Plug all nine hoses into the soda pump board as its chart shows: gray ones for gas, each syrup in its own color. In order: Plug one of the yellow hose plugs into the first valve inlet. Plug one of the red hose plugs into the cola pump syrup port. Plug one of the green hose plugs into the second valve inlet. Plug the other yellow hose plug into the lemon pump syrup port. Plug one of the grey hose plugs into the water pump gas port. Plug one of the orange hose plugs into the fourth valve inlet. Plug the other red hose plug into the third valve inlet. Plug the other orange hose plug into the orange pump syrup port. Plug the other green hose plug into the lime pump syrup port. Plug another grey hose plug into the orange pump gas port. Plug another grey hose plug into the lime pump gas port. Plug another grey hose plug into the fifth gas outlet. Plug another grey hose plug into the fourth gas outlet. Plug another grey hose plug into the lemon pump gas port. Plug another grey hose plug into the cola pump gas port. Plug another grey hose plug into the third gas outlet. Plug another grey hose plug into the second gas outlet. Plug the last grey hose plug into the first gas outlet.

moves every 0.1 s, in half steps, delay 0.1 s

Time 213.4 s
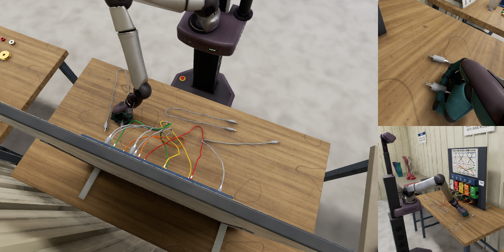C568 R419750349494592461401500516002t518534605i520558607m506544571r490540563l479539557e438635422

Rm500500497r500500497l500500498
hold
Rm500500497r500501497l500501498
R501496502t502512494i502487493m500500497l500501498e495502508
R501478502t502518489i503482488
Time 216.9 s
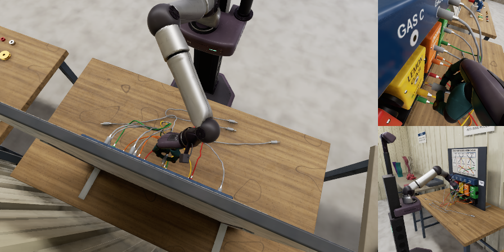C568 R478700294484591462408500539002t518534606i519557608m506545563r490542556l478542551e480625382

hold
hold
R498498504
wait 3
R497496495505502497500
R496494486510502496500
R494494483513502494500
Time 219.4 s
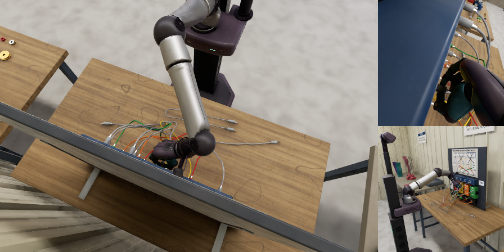C568 R475700287487595470409500540002t517535606i519557608m506545563r490542556l478542551e484631377

R492496484
R492496484
R494496487
hold
hold
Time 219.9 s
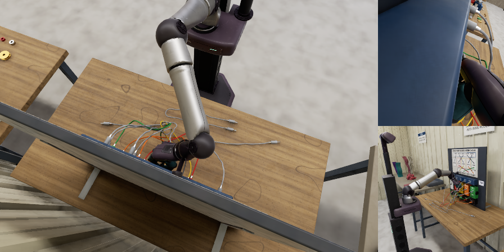C568 R475699286487595470409500541001t515535606i518558608m506545563r490542556l478542551e486633375

hold
R497498499
R499500506
R500500507
R501500509
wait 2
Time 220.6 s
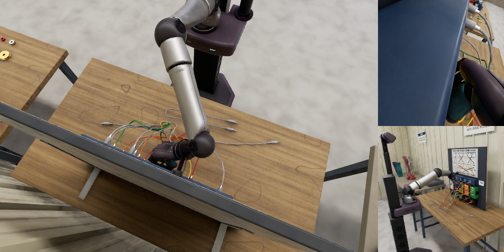C568 R475700286487594470409500540001t516535606i519557608m506545563r490542556l478542551e485632376

hold
Rt501511494i502489494
Rt499500500i500499500
Rt500498500i500502500
Rt500495501i499504500
Rt500492499i499509499m500499503r500499502l500499501
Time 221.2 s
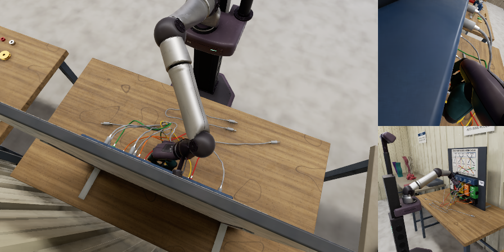C568 R475700287487595470409500540004t517533607i519559609m506545563r490542556l478542551e485632376

Rt500492500i498509499m500499506l500500503
Rt500497500i498506499m500498507r500499506l500499504
Ri499501500m500499507r500499504l501497504
R501484509500498500500t500502500i500499500m500500505l501498505
R507462522500496500500r500500502
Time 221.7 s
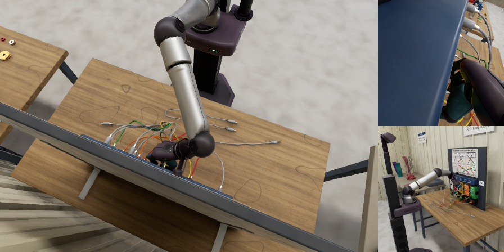C568 R475700287487595470408500540014t517526607i517568608m506543571r490540562l478540556e485632376

R517444546500484500500m500501502r500500502
R532442577497466499500m500500501r500500502l500500502
R548464600497450499500r500500502e444404594
R570494607497440499500r500500502e451418595
R589526600498434501500r500500502e465442576
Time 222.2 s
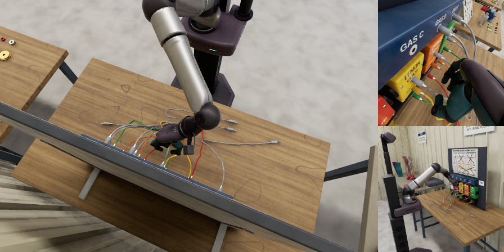C568 R482690300494594467402500519013t517527606i517567608m506543574r490540564l478539559e478617388

R600546588498434501500
R603556582499434498500
R604560579499436498500
R604562579499436498500
R603562577499436498500e490504504
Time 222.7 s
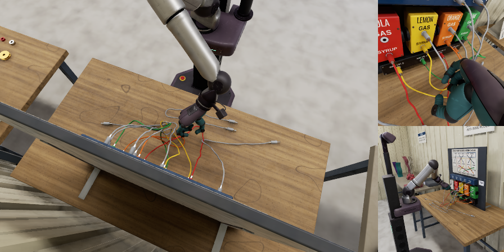C568 R505701319511593466405500469013t517527606i517567608m506543574r490540566l478539560e473608401

R604560576498436497500e489514493
R604560576498436497500e489522483
R602564576498436497500e490532473
R600570572498434497500e489546464
R583580561498436497500e481564458
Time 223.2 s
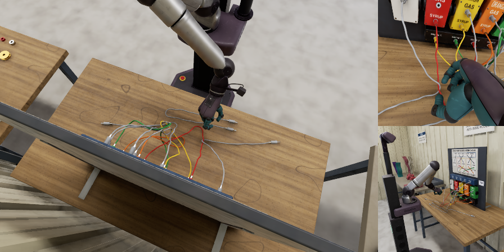C568 R529716336527593474432500427013t517527606i517567608m506543574r490540566l478539560e471610399

R560592543498438497500e467582459
R533594526499446498500e460588466
R512586511499456498500
R502560503499470498500
R498532501
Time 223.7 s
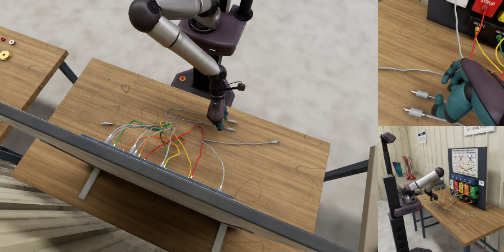C568 R540735344537592488468500405013t517527606i517567608m506543574r490540566l478539560e465627390

R498510501
hold
R498500501500500500500
hold
hold
R512510497500504500500
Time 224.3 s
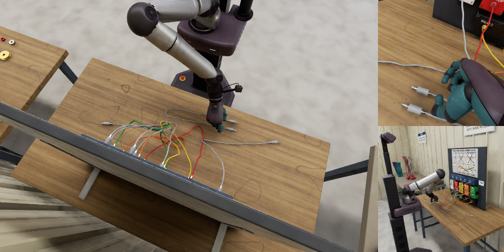C568 R540738344538592489472500404013t517527606i517567608m506543574r490540566l478539560e463631390

R525524491500508500500
R536536487500512500500
R535538485500512500500
R525536491
R511534495498504501500
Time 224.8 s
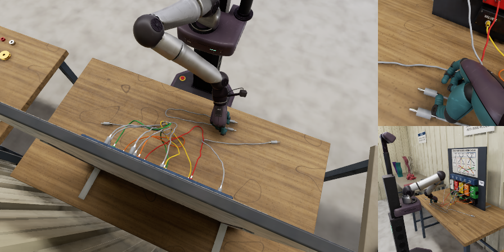C568 R545743341537592487467500406013t517527606i517567608m506543574r490540566l478539560e468638383

R501524494e500532488
R495514489
R495514489
R497514488
hold
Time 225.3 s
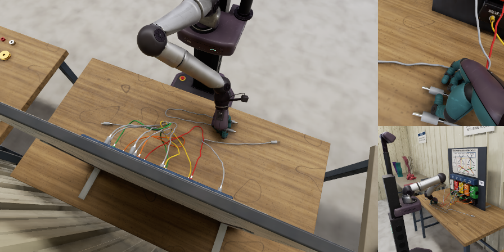C568 R546748339537592487465500406013t517527606i517567608m506543574r490540566l478539560e469644380

R498500497
R498498501
hold
hold
Rt501505500i501495500
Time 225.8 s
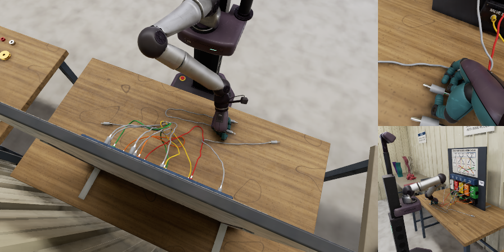C568 R546750338536592486465500406013t517527606i517567608m506543574r490540566l478539560e469645380

hold
Ri501495500
Rt500502500i500495500
Ri500495500
Rt499497500i500495500
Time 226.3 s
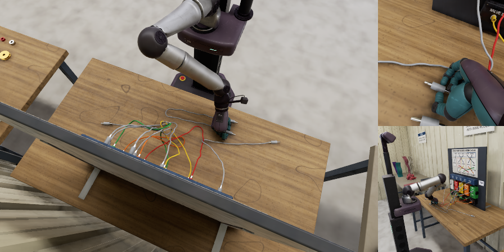C568 R546750338536592486465500406005t518532606i518561608m506543574r490540566l478539560e469645380

Rt500499499i500499499
Rt501505497i501496497m500500498r500500498l501500498
Rt501511495i501493495m500500497r500500497
Ri501492496m500500497l501500497
Rt501510497i502490496m500500497r500500497l501500497
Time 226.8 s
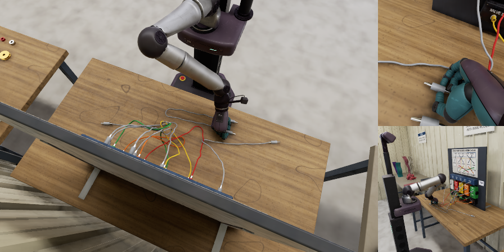C568 R546750338536592486465500406003t518533605i518558607m506543572r490540564l479539558e469645380

Rt501509497m500500497r500500497
Rm500500497l500500498
Rt501510495m500500497r500500497l500500498
hold
Ri501490494m500500497r500501497l500501498
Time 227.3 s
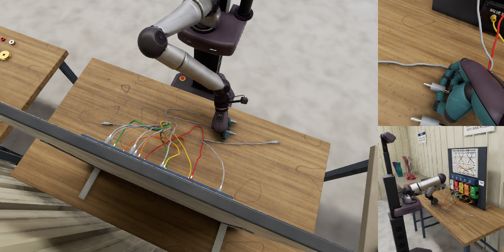C568 R546750338537592486465500406002t518534606i519558608m507544567r490540560l479539554e469645380

R499488503t502515492i502485491m500500497l500501498
R499470503t503519489i504481488
R499444503500508500500i504481487m500501498r499501498l500501498
R499420503500522500500t503521488i504480487
R497402499500540500500l500501499e527428514
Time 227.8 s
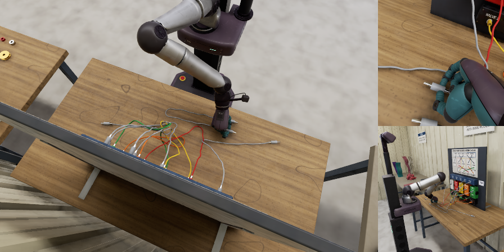C568 R546743338536592485462500407001t518534606i519557608m507544564r490541557l478541552e469640381

R495388496499558498500m500501499r500502499e536428513
R482390483499570498500e538436512
R466400465500576500500e536446508
R446414444500578500500e528462506
R432426429500580500500e522478501
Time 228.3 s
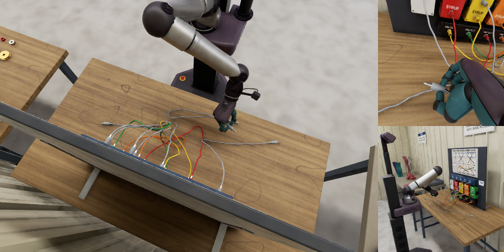C568 R541721332526592469424500435002t518534606i518557608m507545562r490543556l478541551e476625384

R424434420499580498500e520490494
R421438415500580500500e523500488
R421438412500578500500e529508482
R421440412500578500500e533516474
R420442411498576501500e539524468
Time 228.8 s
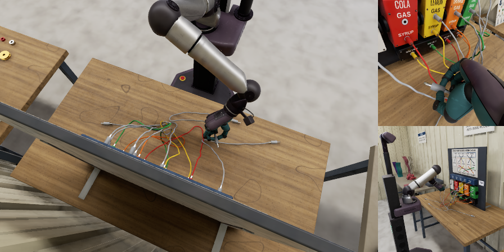C568 R524706313504592460400500491002t518534606i518557608m507545562r490543556l478541551e481623383

R419446409498574501500e547534461
R427464409498562501500
R438484409498544501500
R451504418498524501500
R463514429
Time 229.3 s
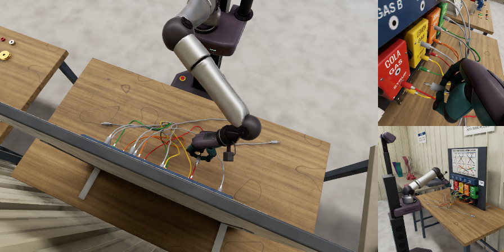C568 R507698292485592463407500538002t518534606i518557608m507545562r490543556l478541551e491630375

R475514452
R487508475
R494502494
hold
R499498503498500501500
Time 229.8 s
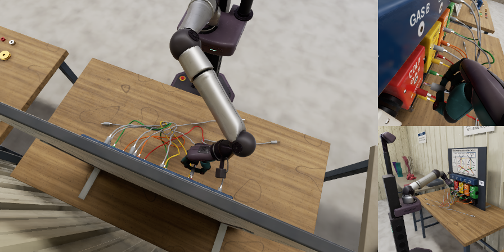C568 R503701284484591463408500540002t518534606i518557608m507545562r490543556l478541551e496637370

hold
R499496498502502499500
R496492490505504497500
R494490487508506495500
R493492485513504494500
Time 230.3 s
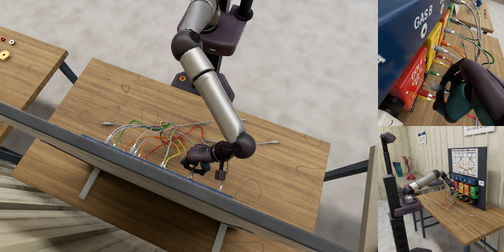C568 R503700283484592464409500541002t518534606i518557608m507545562r490543556l478541551e497638370

R495494489
R494496490506500499500
R496496493
R494498494
R495498496
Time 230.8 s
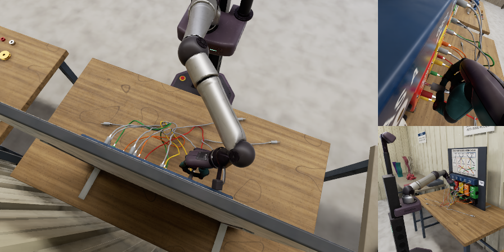C568 R502699280486594470409500542002t518534606i518557608m507545562r490543556l478541551e503642368

hold
R498498501
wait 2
R498498501
R497498499
R495498496
R494498494
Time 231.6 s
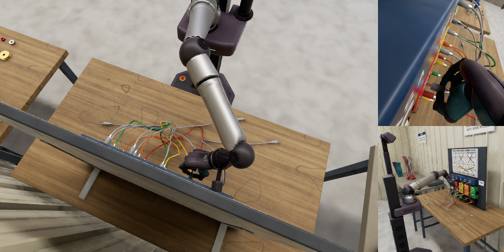C568 R502699279486594470409500542002t517534606i518557608m507545562r490543556l478541551e504643367

R494498490
R493498488
R494496487
R493496485
R492496484
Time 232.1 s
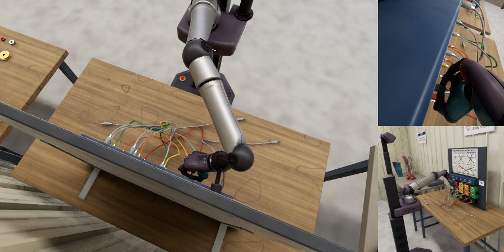C568 R501699277486594470409500542002t517534606i518557608m507545562r490543556l478541551e506645367

R491496482
hold
hold
hold
R496498498
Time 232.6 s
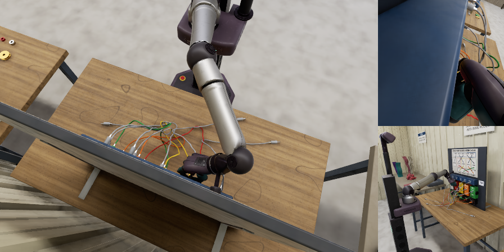C568 R501699276485594470409500543001t515535606i518558608m507545562r490543556l478541551e509647366

R498500504
R498500508
R499500510
hold
hold
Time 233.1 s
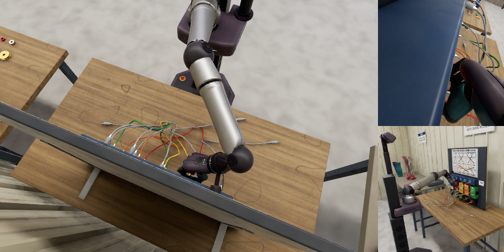C568 R501700276485594469409500542002t516535606i518557608m507545562r490543556l478541551e507646366

hold
Rt502516491i503484490
Rt501506497i501494497
Rt500499500i500501500
Rt500497500i499503500
Rt500495500i499505500
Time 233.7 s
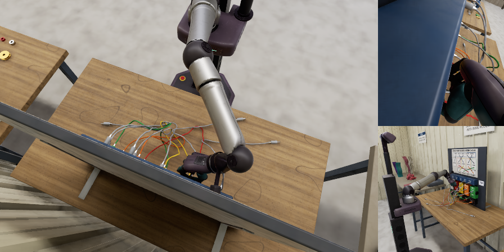C568 R501700276486594470409500542004t516533607i518559609m507545562r490543556l478541551e506645366

Rt500491500i499509499m500499505r500498504l500500503
Ri499508499m500498507r500499504l500499503
Rt501498500i500504499m500499508r500498507l501498506
R500494504m500499507l500499503
R504474514499498498500i500499500r500500504l500500503
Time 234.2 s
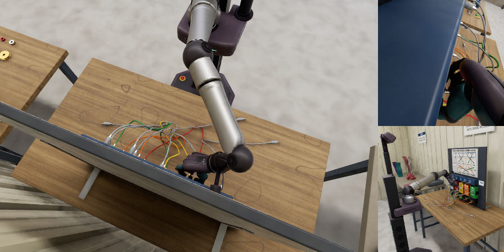C568 R501700277486594470409500542015t517525606i517568608m507544570r490541561l478540556e506645367

R510454527499492498500m500500503r500500502l500500502
R514448545500480500500t500501500r500500502
R520456563500468500500
R528468575500456500500r500500502l501500501
R538486587497446499500
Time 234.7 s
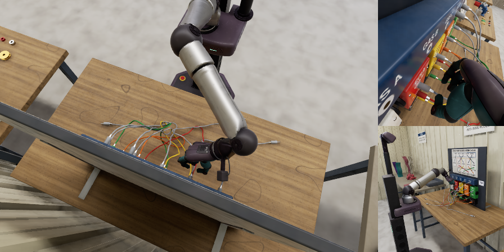C568 R504691284490594468404500529013t517527606i517567608m507543574r490541565l478540558e497634371

R550506594498436501500
R558530600498430501500l500499501e424448564
R565546601500426500500e432466557
R568558601499424498500
R569560598499424498500
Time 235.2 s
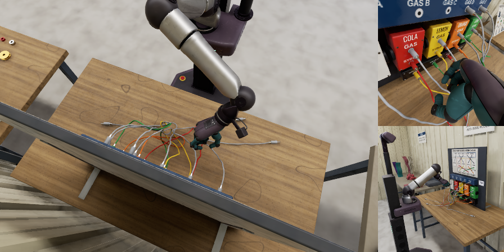C568 R517696305507593465402499479013t517528606i517567608m507543574r490541566l479539560e479619386

R569560598499426498500
R569560598501426497500e457502529
R569562598501426497500e457512522
R569562598501424497500e458522517
R569560596499426498500e463528509
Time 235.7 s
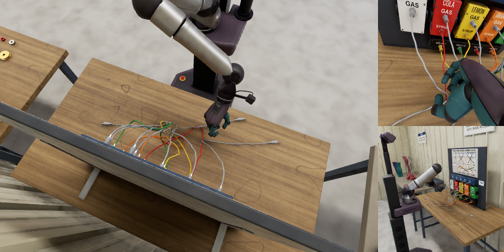C568 R533710327526593474430499428013t517527606i517567608m507544574r490541566l479539560e469617394

R569560596499426498500e464536503
R567564592498424497500
R562566588500424496500
R552570571501430497500
R539574551501436497500
